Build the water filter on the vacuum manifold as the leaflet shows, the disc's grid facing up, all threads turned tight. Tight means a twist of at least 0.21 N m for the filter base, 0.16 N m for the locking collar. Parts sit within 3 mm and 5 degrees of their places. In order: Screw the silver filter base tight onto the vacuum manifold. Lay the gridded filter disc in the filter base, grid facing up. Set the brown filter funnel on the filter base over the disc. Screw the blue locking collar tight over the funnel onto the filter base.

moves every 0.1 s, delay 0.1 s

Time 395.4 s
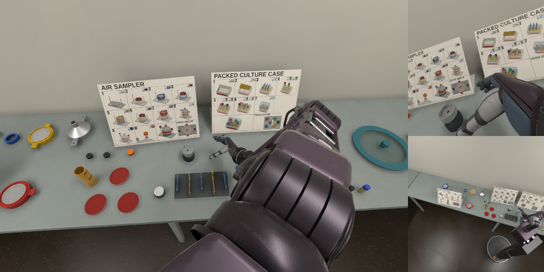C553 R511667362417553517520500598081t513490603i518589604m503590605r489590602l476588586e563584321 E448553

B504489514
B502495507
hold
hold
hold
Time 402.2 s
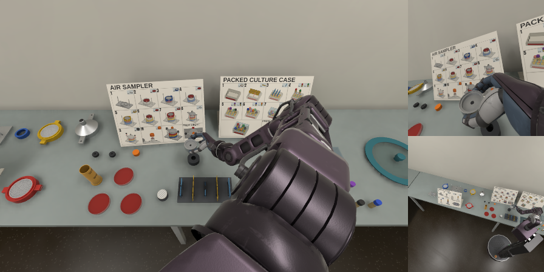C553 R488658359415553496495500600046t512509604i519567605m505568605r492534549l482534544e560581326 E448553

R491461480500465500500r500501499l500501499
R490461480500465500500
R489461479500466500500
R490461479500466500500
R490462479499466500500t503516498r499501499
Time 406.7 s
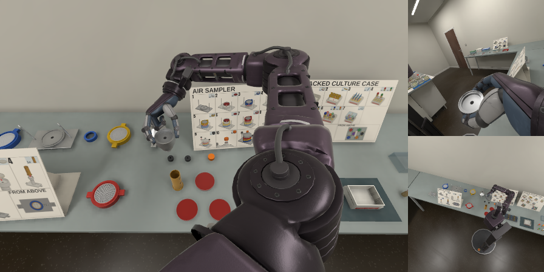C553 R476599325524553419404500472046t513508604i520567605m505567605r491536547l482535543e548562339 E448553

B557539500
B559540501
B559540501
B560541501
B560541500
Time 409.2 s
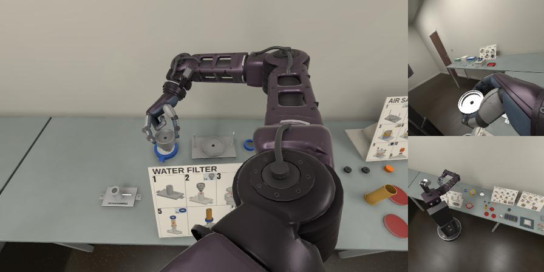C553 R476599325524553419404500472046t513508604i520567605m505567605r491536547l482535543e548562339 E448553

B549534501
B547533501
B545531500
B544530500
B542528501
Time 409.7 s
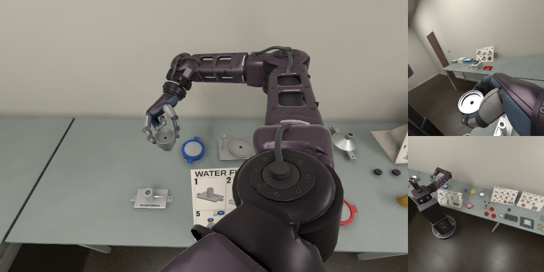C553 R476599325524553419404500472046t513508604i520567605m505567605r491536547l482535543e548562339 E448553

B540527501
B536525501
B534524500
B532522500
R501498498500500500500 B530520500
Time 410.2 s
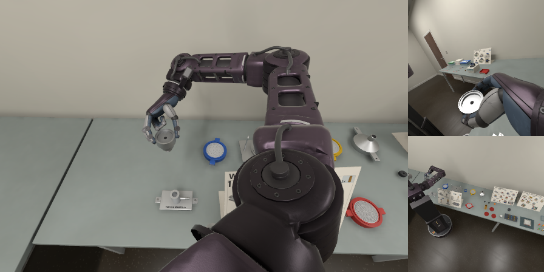C553 R476599325524553419404500472046t513508604i520567605m505567605r491536547l482535543e545562339 E448553

B528519501
B525517501
R500499498 B522515500
Rt503517498i499492499 B519513500
B516511500
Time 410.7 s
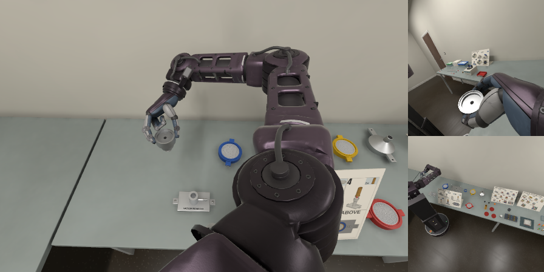C553 R476599325524553419404500472046t513508604i520567605m505567605r491536547l482535543e546562339 E448553

B514510500
B511508500
B509506500
B506503500
hold
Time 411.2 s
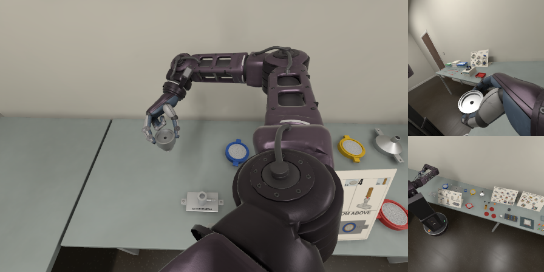C553 R476599325524553419404500472046t514508604i519567605m505567605r491536547l482535543e545562339 E448553

hold
hold
hold
hold
hold
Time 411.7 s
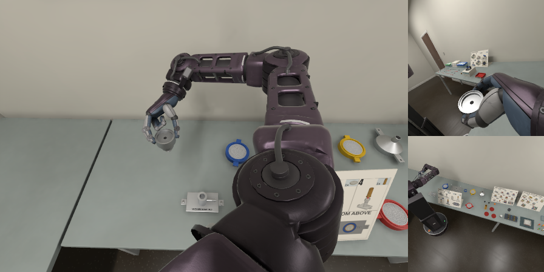C553 R476599325524553419404500472046t514508604i519567605m505567605r491536547l482535543e544562339 E448553

hold
hold
hold
hold
Rt501517498
hold
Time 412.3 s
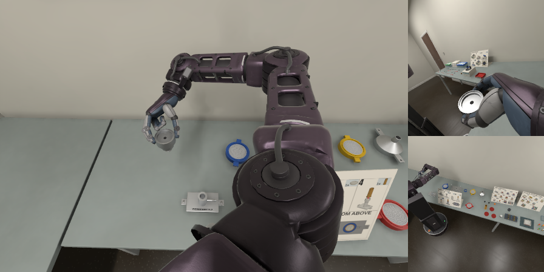C553 R476599325524553419404500472046t514508604i519567605m505567605r491536547l482535543e544562339 E448553

hold
hold
hold
R501499498
hold
hold
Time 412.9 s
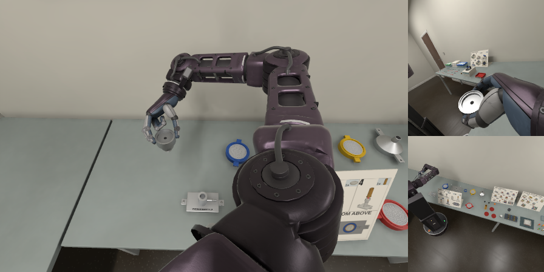C553 R476599325524553419404500472046t513509604i519567605m505567606r491536547l482535543e544562339 E448553

hold
R502508497
R504519495
R506529493501501500500
R507536492
R509542491501501500500
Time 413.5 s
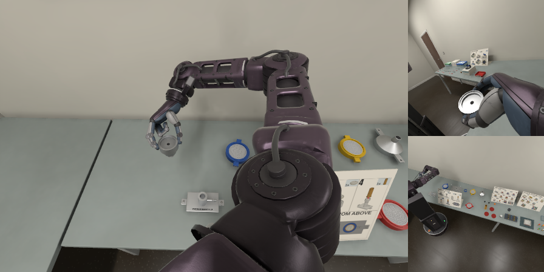C553 R477606324523554419404500473046t513509604i519567605m505567606r491536547l482535543e545564338 E448553

R510546490501501500500
R511548490501501500500
R511549490502501500500
R510550490502501500500
R510549490502501500500
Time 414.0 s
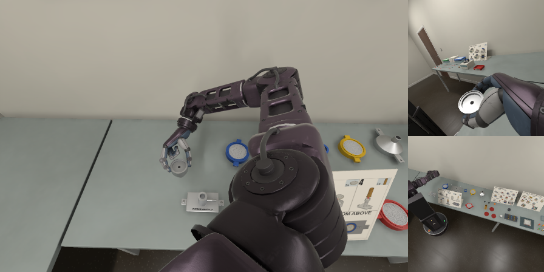C553 R483631319522555419403500474046t513509604i519567605m505567606r491536547l482535543e544572337 E448553

R510546490501501500500
R509543491501501500500
R507536492501501500500
R506528494502501500500
R504521495
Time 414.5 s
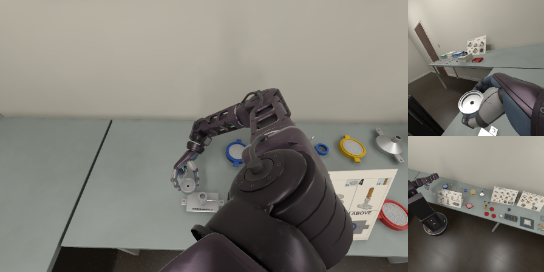C553 R488655315520556419403500476046t513509604i519567605m505567606r491536547l482535543e539585333 E448553

R503515496
R501507498
hold
R500499499
Rt503516499m499491498
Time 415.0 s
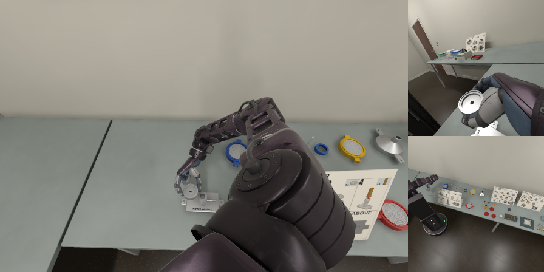C553 R489662314520557420403501477046t513509604i519567605m505567606r491536547l482535543e538589331 E448553

hold
hold
hold
hold
hold
R508501501500500501500
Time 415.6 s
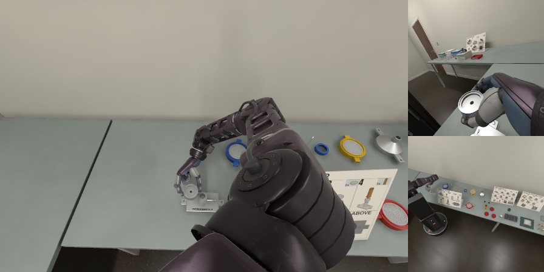C553 R489662314520557420403501477046t514508605i519567605m504567605r491536547l482535543e538589331 E448553

R516503503
R522505504
R522506504500500501500t501517498m501492498
R515507503
R506507501
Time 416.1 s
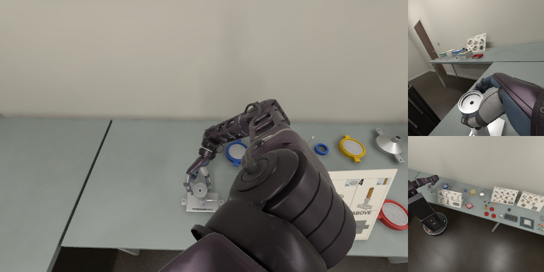C553 R498665316518557420403499477046t513508605i519567605m505567605r491536547l482535543e540590330 E448553

R500506499
R499505499
R500505499
R500506499
R500506499
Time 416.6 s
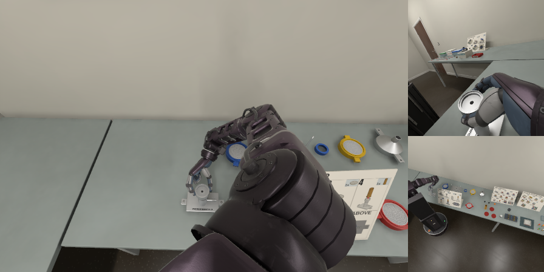C553 R499668316518557420403499477046t513508605i519567605m505567605r491536547l482535543e539592329 E448553

R499504499
R499502499
R499500499501501500500
R500500499501504500500
R500500499500507500500
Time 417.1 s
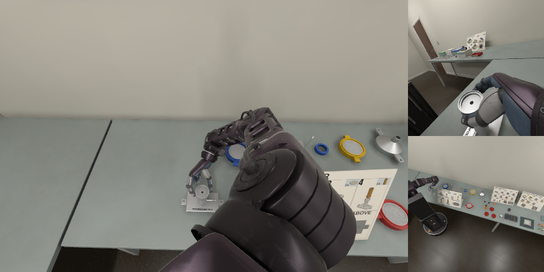C553 R499670316518557420402499478046t514508605i519566605m505567605r491536547l482535543e537594328 E448553

R501500499500512500500
R501500499500516500500
R502499499500521500500
R503500499500525500500
R503500499500526500500
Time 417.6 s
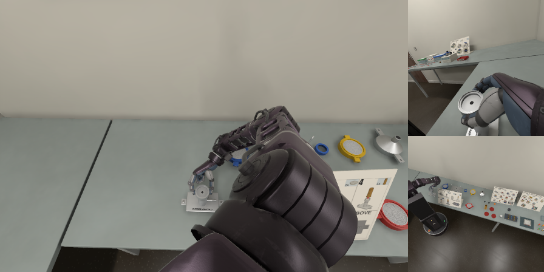C553 R499670316495557418400499506046t514508605i519566605m506567605r491536547l482535543e546592326 E448553

R503500499500525500500
R502500498500521500500
R502500498500517500500
R501500498500512500500
R500500498500508500500
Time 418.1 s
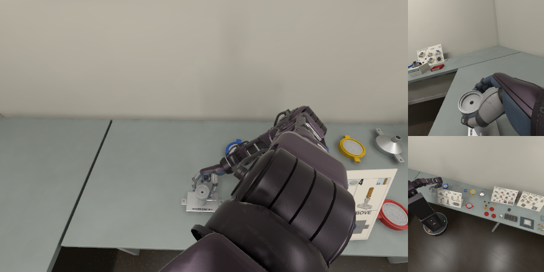C553 R500670317465557426410499543046t514508605i520566605m506567605r491536547l482535543e558588323 E448553

R500500499500504500500t500517498i500493499
hold
hold
R499500499500499500500t500513499i500494500m500494499
R498500499500498500500t500504500i500498500m500498500
R498500499500498500500t500499500i500501500m500501500
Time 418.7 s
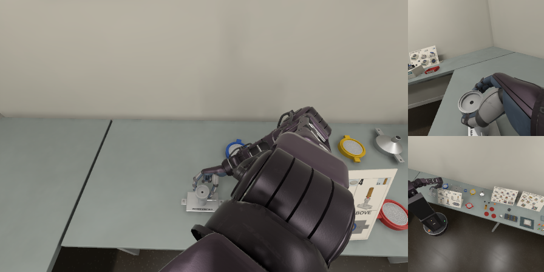C553 R500670317461557428412499547046t514508605i520567605m506567605r491536547l482535543e560588322 E448553

R498500499500497500500t500497500i500503500m500503500
R498500499501493500500t500495500i500505500m500505500
R498499499502488499500t499493500i500509500m500509500r500500503l500499503
R497499499504479499500t499496500i500507500m500507500r500499503
R495498499505471499500t499499500m500504500r500498506l501499505
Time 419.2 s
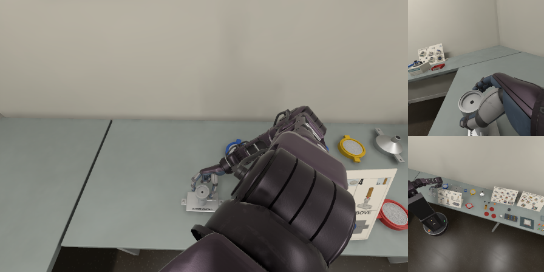C553 R499670316469558425407499537058t514503605i520573606m506573605r491536548l482535543e557588323 E448553

R493498499506462499500r500500503l500499502
R493498498508454499500t500501500r500500503
R493498497508450501500l500500501
R494497496508447502500r500500502l501500502
R495498495505446502500e444501509
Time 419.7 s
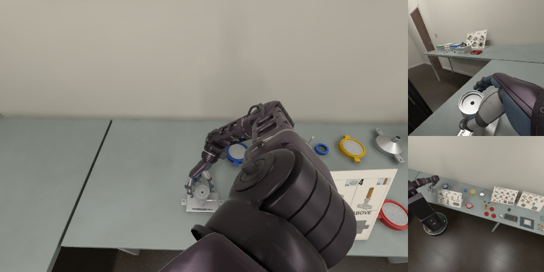C553 R499670316523567430405499468063t513502605i520577606m506577605r491534553l481533547e540590330 E448553

R495499494502446501500e435496507
R495499493500446500500r500499501l500500501e432490503
R497498493500445500500l500500501e433487499
R499499493500445500500e442488494
R501499493500446500500e453491491
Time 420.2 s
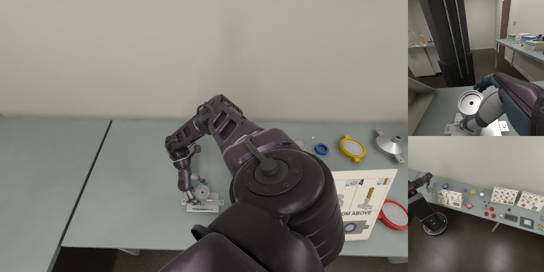C553 R499670315568571481474500404063t513502605i520577606m506577605r491534555l482533549e509588332 E448553

R502499492500448500500
R503499492500452500500
R503500493499460500500
R502500495499468500500
R502499496500477500500
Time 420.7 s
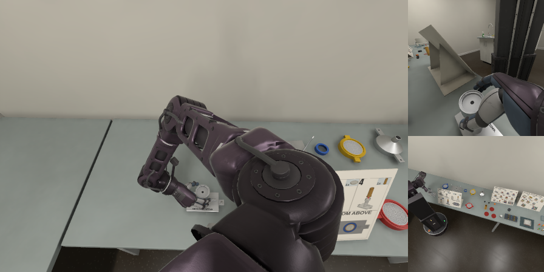C553 R499669315557571541558500419063t513502605i520577606m506577605r491534555l482533550e489584327 E448553

R502499497500485500500
R501500498500493500500
hold
hold
hold
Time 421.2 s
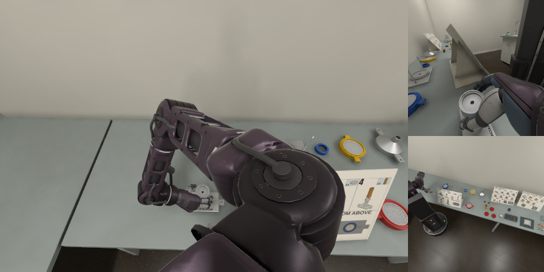C553 R500670315545571554577500436063t513502605i520577606m506577605r491534555l482533550e485584325 E448553

Rt500504500i500496500m500495500
hold
Ri500496500m500495500
Rt500503500i500496500m500495500
Rt500504500i500496500m500495500
Ri500496500m500495500
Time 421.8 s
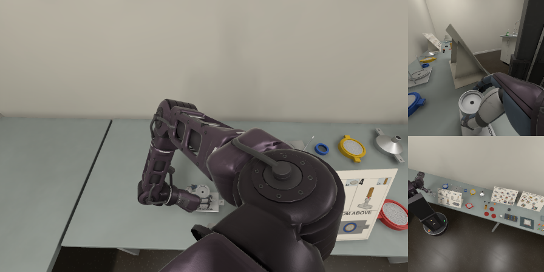C553 R500670314545571554576500435052t513506605i520571606m506570605r491534555l482533550e485584325 E448553

Rt500504500i500495500m500499500
Rt500499500i500495500
Rt500503500i500499500m500497499
Rt500511499i499496499m499493498r500500498l501500499
Rt501520498i499492499m499490498l501500498
Rt501522497i499490499m499489498r500500497
R499499499500503500500t501522496i499488498m500487497l501500498
R498499499500509500500r500500498l500500498
R498500500500517500500r500500498
R497500501501525500500r500500498l500500498
